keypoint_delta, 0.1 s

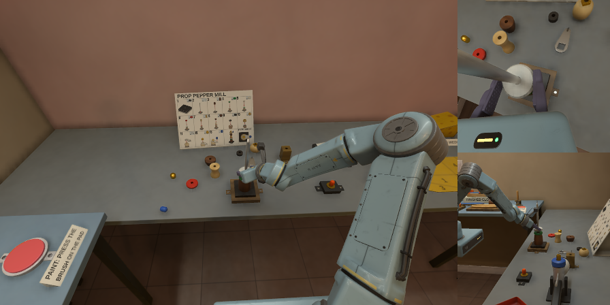R 92 603 591, -36 58 73, 89 -1 46, 52. Camera 739, 0 66 75, 100 0 0

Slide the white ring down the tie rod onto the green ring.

R500512499487500495512500507
